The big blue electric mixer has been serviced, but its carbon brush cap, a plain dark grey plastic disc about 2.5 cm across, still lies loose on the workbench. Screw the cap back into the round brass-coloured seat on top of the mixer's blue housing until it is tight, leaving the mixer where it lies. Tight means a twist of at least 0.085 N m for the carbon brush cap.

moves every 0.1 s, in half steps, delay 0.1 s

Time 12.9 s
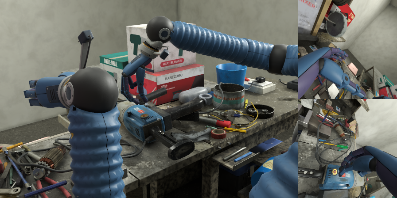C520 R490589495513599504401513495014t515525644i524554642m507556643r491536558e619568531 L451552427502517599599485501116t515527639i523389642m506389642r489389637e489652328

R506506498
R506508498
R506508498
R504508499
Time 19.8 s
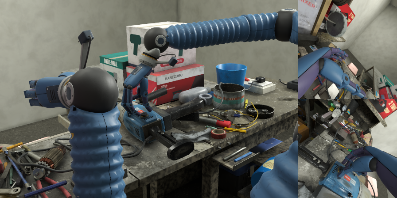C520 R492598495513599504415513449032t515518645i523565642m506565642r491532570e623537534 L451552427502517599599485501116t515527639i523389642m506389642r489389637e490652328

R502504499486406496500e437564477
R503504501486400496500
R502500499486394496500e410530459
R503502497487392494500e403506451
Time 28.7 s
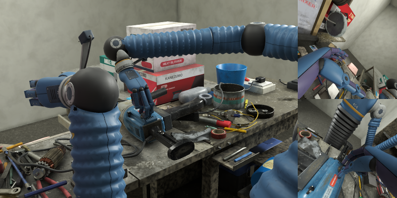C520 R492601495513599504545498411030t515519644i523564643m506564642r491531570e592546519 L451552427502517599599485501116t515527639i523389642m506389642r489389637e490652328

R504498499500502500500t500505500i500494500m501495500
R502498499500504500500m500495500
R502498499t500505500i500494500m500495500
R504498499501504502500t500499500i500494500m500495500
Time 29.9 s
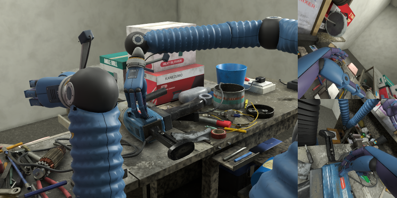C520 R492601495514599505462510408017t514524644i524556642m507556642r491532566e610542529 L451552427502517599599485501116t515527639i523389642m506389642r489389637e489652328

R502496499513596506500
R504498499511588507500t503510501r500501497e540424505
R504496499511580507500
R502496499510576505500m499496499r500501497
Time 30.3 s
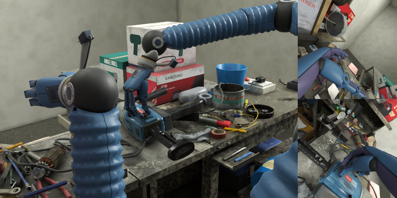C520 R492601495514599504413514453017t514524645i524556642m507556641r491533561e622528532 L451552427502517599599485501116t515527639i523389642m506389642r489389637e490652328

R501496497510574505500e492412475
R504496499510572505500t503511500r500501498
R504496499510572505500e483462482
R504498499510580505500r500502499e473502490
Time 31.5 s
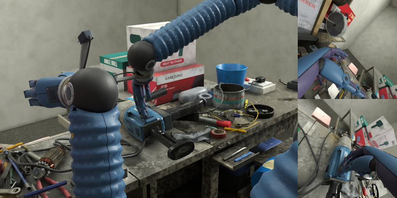C520 R492601495512599503491498600016t515524645i524556642m506555642r491536558e598503514 L451552427502517599599485501116t515527639i523389642m506389642r489389637e490652328

R501498497513580502500e436524461
R502496499508554499500
R502496499504526499500
R504498499502508499500
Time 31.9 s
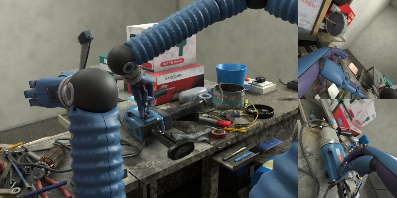C520 R492601495513599504541491591016t515524645i524556642m506556642r491536558e587506507 L451552427502517599599485501116t515527639i523389642m506389642r489389637e490652328

R504498499
hold
Rt501507500i499495498m500497499
Rt500502500i500498499m500499499
R502498499500502500500t500499500i500501500m500501500
hold
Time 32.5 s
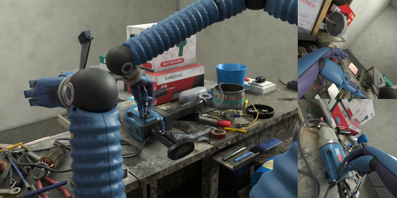C520 R492601495513599504542491590017t515524645i524556643m506556642r491536558e586506506 L451552427502517599599485501116t515527639i523389642m506389642r489389637e490652328

R502496499500494500500t500499500m500501500
R502496499496470499500t500499500i500501500m500501500
R503496501491444499500t500497500i500503500m500503500e529486517
R504496501489416498500t500495500i499507499m500507500r500498503
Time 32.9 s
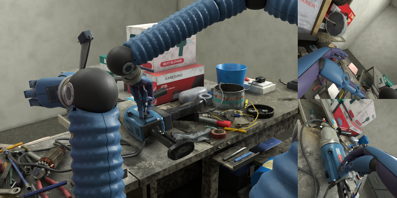C520 R492601495513599504534492594020t515523645i524558643m506558642r491536558e587506507 L451552427502517599599485501116t515527639i523389642m506389642r489389637e490652328

R504494499486396496500t500495500r500498506e568490544
R504496499486388496500t500497500i500503500m500503500r500498506e579498551
R503496501484386497500t500500499r500499507
R503494501484390497500t500502500r500498506e582524554
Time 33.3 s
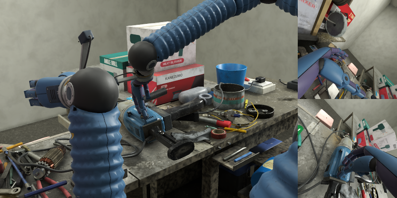C520 R492601495514599504466501594032t515517645i524565642m506565642r491534563e601502515 L451552427502517599599485501116t515527639i523389642m506389642r489389637e490652328

R503496501485394499500m501500500r500498505e576528548
R504496499487404498500e559522535
R502496499487414498500
R502496499487420498500e533546529
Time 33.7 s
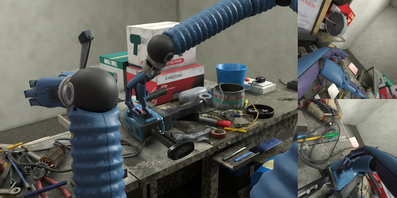C520 R492601495514599505410510543029t515519645i524564642m506564642r491531570e617506525 L451552427502517599599485501116t515527639i523389642m506389642r489389637e490652328

R503498501487424498500
R503496501489426498500
R502498499489426498500
R503498501489424498500
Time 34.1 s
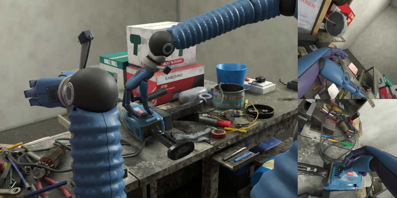C520 R492600495513599505402514487029t515519645i524564642m507564642r491531570e623516531 L451552427502517599599485501116t515527639i523389642m506389642r489389637e490652328

R503498501489422498500e484590510
R502496499489418498500
R502496499488410496500e447580489
R502498499486400496500e428566476
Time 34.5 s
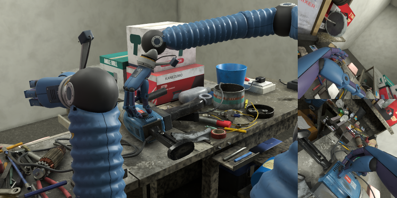C520 R492600495513599505425513435029t515519645i524564642m507564642r491531570e621534533 L451552427502517599599485501116t515527639i523389642m506389642r489389637e490652328

R502498499485394494500
R502496499485388494500e401538454
R502498499487386494500e396510445
R502496499487386494500e399496440
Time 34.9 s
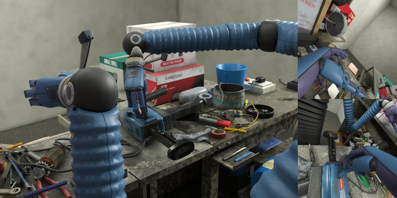C520 R492601495512599503492504400029t515519645i524564642m507564642r491531570e605545527 L451552427502517599599485501116t515527639i523389642m506389642r489389637e490652328

R502492499490400495500e415492445
R504498499492420494500e431476452
R503496501497452497500e455468467
hold
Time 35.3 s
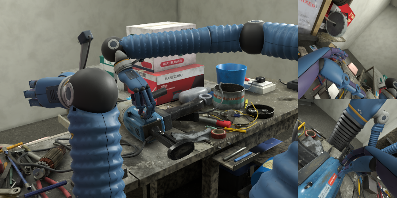C520 R492601495512599502560495420029t515519645i524564642m507564642r491531570e590543517 L451552427502517599599485501116t515527639i523389642m506389642r489389637e490652328

R505496502502496499500 L504496501
R504498501
hold
hold
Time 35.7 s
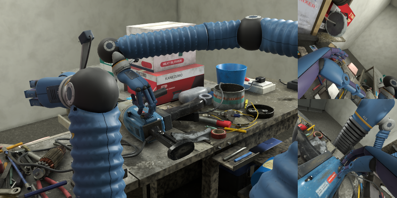C520 R492600495513599503567494426029t515519645i524564642m507564642r491531570e588540516 L451552427502517599599485501116t515527639i523389642m506389642r489389637e490652328

R502498499i500498500m500499500
R503500501t500504500i500495500m500495500
Ri500494500
Rt500504500i500494500m500495500
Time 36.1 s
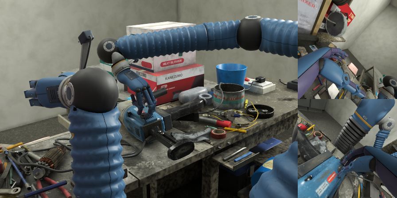C520 R492601495513599504566494425027t515520645i524562643m507563642r491531570e587540515 L451552427502517599599485501116t515527639i523389642m506389642r489389637e490652328

R504496499t500500499i500494500m500495500
R504496499500504500500t500499500i499499500m500495500
R504496499504528501500m500498500
R502498499508556504500t500506500i499496498m499498498e526504521
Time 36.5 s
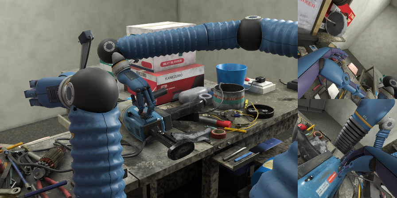C520 R492601495513599504566494425020t515522644i524557643m507557643r491531570e588540516 L451552427502517599599485501116t515527639i523389642m506389642r489389637e490652328

R503496501510582505500t501512500i499493497m499496497r500501497e550494534
R504496501512600504500t501517500i499491497m499494497r500500496
R504496501515608506500t502515500i498491497r500500496e581486546
R504496499513610506500t502515500i498491497m500493497r500501496e585472543
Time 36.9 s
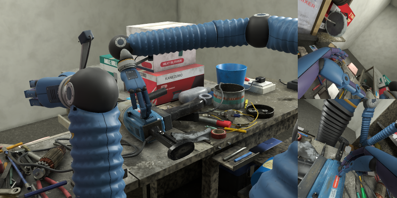C520 R492601495513599505517502401017t514524644i524556642m506556642r491532567e599539523 L451552427502517599599485501116t515527639i523389642m506389642r489389637e490652328

R502496499513610506500r500501496
R502496499513608506500t503515500e572442524
R504496499513600506500i498491497m500494498r500501497e556420510 L502496499e504500499
R504496499511590507500 Le501502497
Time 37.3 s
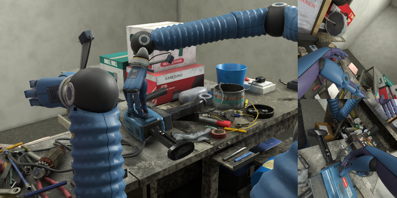C520 R492601495514599505442512420016t514524644i524556642m506555641r491533563e615529530 L451552427502517599599485501116t515527639i523389642m506389642r489389637e490652328

R504498499511582507500r500501497
R502496499510574505500e499390466
R502496499508568506500r500501498
R502496499508566506500e468382437
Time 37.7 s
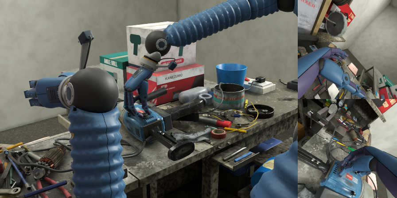C520 R492601495514599504406514469016t514524644i524555643m506555642r491534559e620507527 L451552427502517599599485501116t515527639i523389642m506389642r489389637e490652328

R504496499510566503500r500502499e456390426
R504496499510566503500e460434446
R503498497510568503500e473492482
R502496499511576502500e477542512
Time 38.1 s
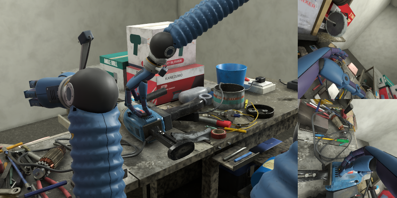C520 R492601495513599504402512517016t514524644i524555643m506555642r491536558e614486514 L451552426502517599599485501116t515527639i523389642m506389642r489389637e490652328

R502496499514588504500e472582531
R502496499514590504500e464598529
R502496499512586504500
R501498497511578502500
